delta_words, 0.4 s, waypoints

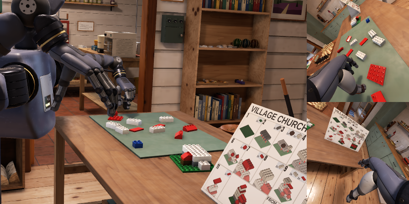R -134 186 852, 0 100 0, 100 0 -2, 96, tips 15 -12 123, 21 106 124, 4 106 125, -13 107 122, -28 104 102. L -122 420 2023, 1 100 0, -64 1 77, 39, tips 15 -10 124, 15 -83 125, 7 -44 74, -10 -40 66, -22 -39 59. Base. Camera 1295, 1 19 98, 100 -5 0

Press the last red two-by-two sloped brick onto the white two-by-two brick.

R right 0 L left 54 down 16 away 50 tipleft 1 open 1t500501500i500500500m500500499r500500500l500500500 B500500500
